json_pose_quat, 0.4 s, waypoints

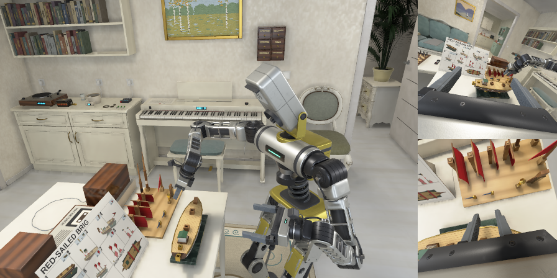R 452 -268 934, 34 -26 -90, -60 -80 0, 34. L 374 218 1103, 62 -78 -7, -77 -62 13, 110. Base. Camera 808 814 1725, -40 -81 -42, -89 46 -4
{"right": {"position": [0.452, -0.268, 0.934], "rotation": [0.071, 0.926, -0.308, 0.206], "gripper": 0.034}, "left": {"position": [0.374, 0.218, 1.103], "rotation": [0.338, 0.677, -0.276, 0.592], "gripper": 0.110}, "base": [0.000, 0.000, 0.000]}

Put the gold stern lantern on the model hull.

{"right": {"position": [0.426, -0.409, 0.881], "rotation": [0.073, 0.926, -0.308, 0.205]}}
